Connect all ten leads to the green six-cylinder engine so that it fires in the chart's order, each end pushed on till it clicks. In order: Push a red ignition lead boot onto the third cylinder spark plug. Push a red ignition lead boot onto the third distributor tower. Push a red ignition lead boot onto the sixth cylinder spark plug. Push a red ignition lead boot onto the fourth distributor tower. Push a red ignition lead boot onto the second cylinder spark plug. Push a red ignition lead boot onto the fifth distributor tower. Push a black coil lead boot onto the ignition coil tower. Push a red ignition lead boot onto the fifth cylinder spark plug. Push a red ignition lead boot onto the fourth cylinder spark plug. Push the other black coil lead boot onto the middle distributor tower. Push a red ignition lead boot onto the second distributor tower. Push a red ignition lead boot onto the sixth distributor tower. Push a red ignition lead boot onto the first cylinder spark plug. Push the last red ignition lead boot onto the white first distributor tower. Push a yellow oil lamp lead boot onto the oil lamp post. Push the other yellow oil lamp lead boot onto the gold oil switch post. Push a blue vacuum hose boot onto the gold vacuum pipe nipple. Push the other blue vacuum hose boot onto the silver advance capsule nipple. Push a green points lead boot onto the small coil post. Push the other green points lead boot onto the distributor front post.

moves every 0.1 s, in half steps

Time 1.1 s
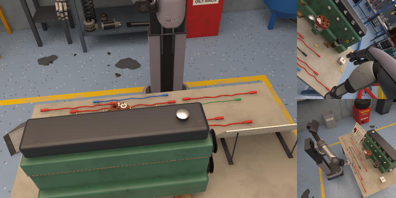C547 R403651536500600500507500400081t513490603i518589604m503590605r489590602e465612590

R503498500
R504500498
R508506497503500497500
R517516491507500493500
R530530484511498485500e491504495
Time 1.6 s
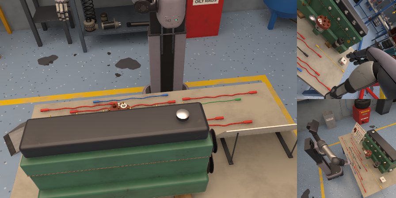C547 R404652535502600502507502400081t513490603i518589604m503590605r489590602e465612590

R544544475516498479500e488506495
R561556469521498474500e484508494
R576566467528498469500e484510488
R593576463537496466500e482512484
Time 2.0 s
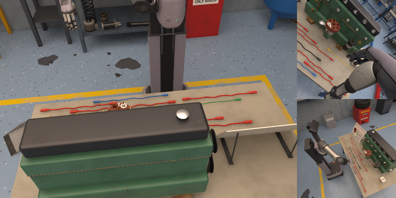C547 R414661531516598514509512401081t513490603i518589604m503590605r489590602e464613589

R609582464544496464500e482512481
R623584469549494464500e479514478
R635582474554492468500e479516478
R645578483560490473500e478518480
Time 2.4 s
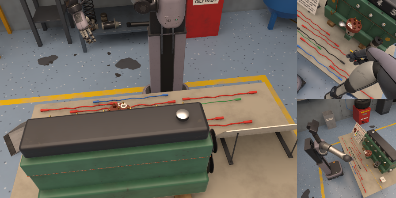C547 R433674527533586539517535408081t513490603i518589604m503590605r489590602e461615586

R652572490563488482500e478518480
R657562500563486490500e478520480
R656552510559484500500e476520481
R654540518554484512500e478520483
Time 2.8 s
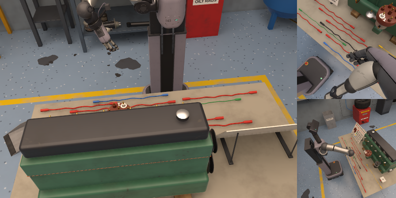C547 R456683527533566568526563426081t513490603i518589604m503590605r489590602e458618582

R648528524546482521500e477520484
R640518527535482530500e475520486
R630508529523482537500e477520487
R619498530509484543500e475520488
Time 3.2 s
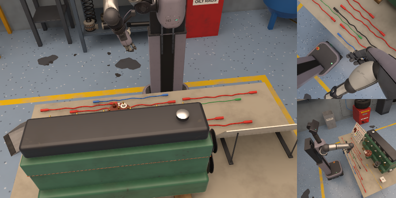C547 R477686532516555582521579443081t513490603i518589604m503590605r489590602e455621580

R609486529494486546500e476520491
R597478524479490543500e473522494
R584474514465492538500e467526494
R568472505452494529500e457536496
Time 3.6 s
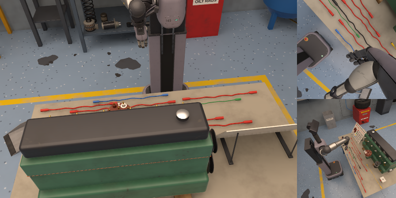C547 R491684535497564577506577436081t513490603i518589604m503590605r489590602e451624578

R551472492441494517500e443548497
R529472477432494503500e428566502
R508472464430494491500e420580505
R488474457431494483500e417592511
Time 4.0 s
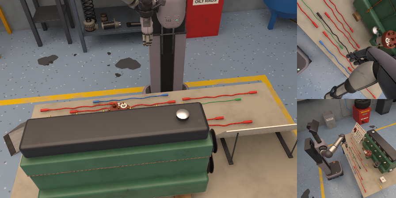C547 R495680531493586550507551414081t513490603i518589604m503590605r489590602e441633578

R475476453437496480500e423594516
R467476456444500481500e432590522
R463476461450502484500e443582524
R462476468455504486500e452574526
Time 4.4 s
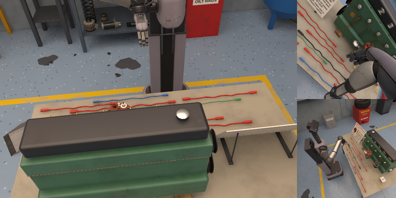C547 R490677523502598522511521403081t513490603i518589604m503590605r489590602e430646581

R462478473461506489500e462562527
R465482479467508492500e470554524
R471484484473506494500e478542521
R480488490481506497500e484532515
